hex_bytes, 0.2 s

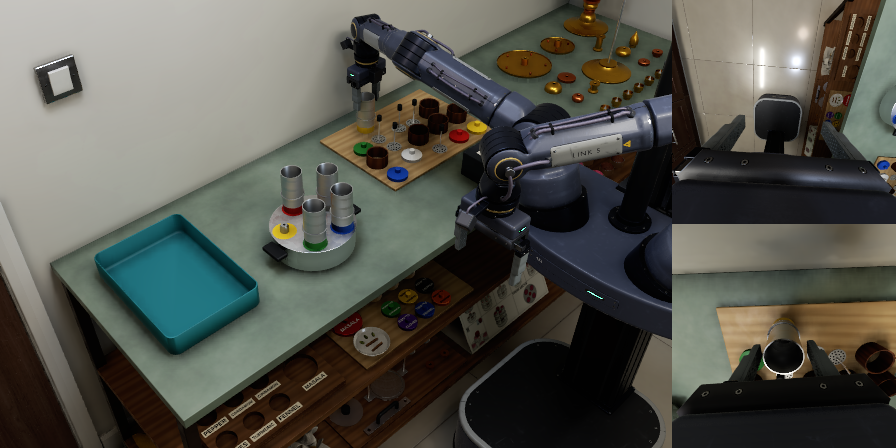R 67 1103 1788, 0 100 0, 71 0 70, 65. L 247 882 907, 0 100 0, -66 0 75, 110. Base. Camera 2011, -1 66 75, 100 2 0

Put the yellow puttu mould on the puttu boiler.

800800800800800800C60800800800800800800000800800800
